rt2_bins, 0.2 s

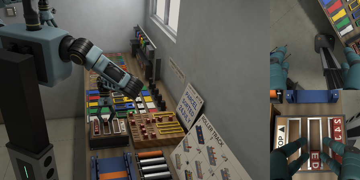R 229 -243 54, -38 -25 -89, -57 82 2, 30, tips 19 -23 131, 19 23 131, -19 18 129, -19 -20 129. L 352 213 464, 0 0 -100, 0 -100 0, 112, tips 19 66 131, 19 -66 131, -19 -66 131, -19 66 131. Base. Camera -768 -871 911, 79 36 -49, 42 -91 2

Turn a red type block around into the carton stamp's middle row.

0 138 114 136 130 125 126 187 128 128 128 128 128 128 128 130 129 128 127 129 128 128 128 128 128 128 0 128 128 128 128 128 128 128 128 128 128 128 128 128 128 128
